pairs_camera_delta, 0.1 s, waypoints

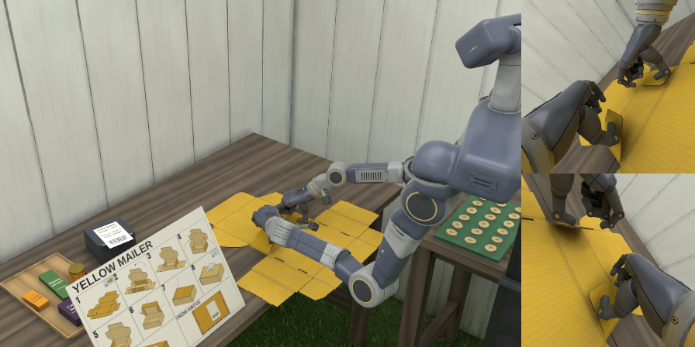R 95 159 1920, -17 82 55, -98 -18 -3, 29, tips 16 17 107, 16 77 108, 6 44 75, -10 40 66, -22 39 59. L 21 173 1815, -17 52 84, 21 85 -48, 29, tips 16 -17 107, 16 -77 108, 6 -44 74, -10 -40 66, -21 -39 60. Base. Camera 1904, 0 -87 -50

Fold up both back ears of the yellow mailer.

R: position x=+1 y=+4 z=+1 rotation rx=-0.1 ry=-0.6 rz=+0.9 grip=+1 thumb thumb_x=+2 thumb_y=-1 thumb_z=+0 index index_x=+0 index_y=+0 index_z=+0 middle middle_x=+0 middle_y=+0 middle_z=+0 ring ring_x=+0 ring_y=+0 ring_z=+0 little little_x=+0 little_y=+0 little_z=+0 | L: position x=+5 y=+17 z=+21 rotation rx=-10.0 ry=-0.5 rz=-3.3 grip=+1 thumb thumb_x=+0 thumb_y=+0 thumb_z=-1 index index_x=+0 index_y=+0 index_z=+0 middle middle_x=+0 middle_y=+0 middle_z=-1 ring ring_x=+0 ring_y=+1 ring_z=+1 little little_x=+0 little_y=+0 little_z=+0 | base forward=+0 left=+0 turn_left=+0.0
